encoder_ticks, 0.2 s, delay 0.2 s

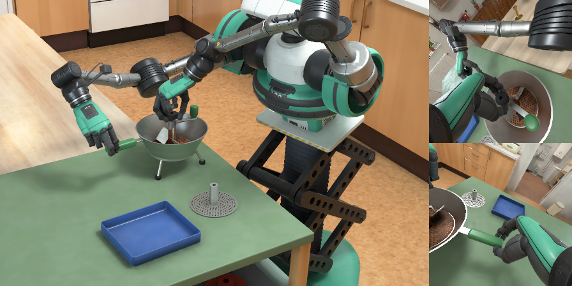R joints 81 27 -30 58 84 -105 -47, 611 -193 117, -26 8 -96, 25 97 1, 18, tips 15 29 124, 24 62 125, 6 64 125, -10 43 56, -22 42 51. L joints 157 1 -117 109 101 -37 68, 415 -160 158, -3 1 -100, -78 63 2, 23, tips 14 -27 124, 24 -66 125, 5 -64 125, -10 -42 57, -22 -41 52. Torso joints 139. Base. Camera 1641 1142 1034, -65 -60 -47, -69 72 3
2965,2354,1705,2708,3005,854,1509,18,15,29,124,24,62,125,6,64,125,-10,43,56,-22,42,51,3836,2064,711,3291,3193,1629,2823,23,14,-27,124,24,-66,125,5,-64,125,-10,-42,57,-22,-41,52,139,0,0,2048

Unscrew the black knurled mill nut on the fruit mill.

2965,2354,1705,2708,3004,855,1510,4,19,55,115,22,50,121,5,50,120,-10,43,56,-21,41,52,3730,1937,842,3157,3144,1155,3351,9,15,-31,123,24,-64,125,6,-62,124,-11,-43,56,-22,-42,51,139,0,0,2048
